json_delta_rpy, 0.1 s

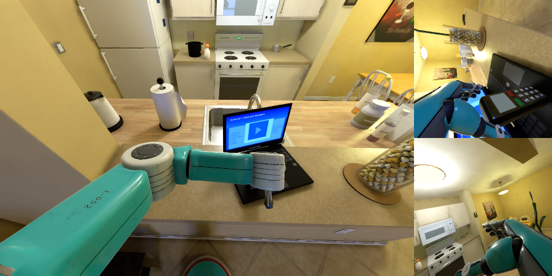R 344 -256 549, 96 26 -15, 29 -90 32, 63, tips 10 -8 81, 14 69 82, 3 70 83, -8 70 80, -19 69 68. L 318 -160 160, 48 14 -87, -28 96 0, 63, tips 10 8 81, 14 -69 82, 3 -70 83, -8 -70 80, -19 -69 68. Camera 100 -1 503, 70 2 -71, 3 -100 0

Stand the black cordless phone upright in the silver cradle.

{"left": {"position": {"x": 3.0, "y": 1.5, "z": -6.0}}}
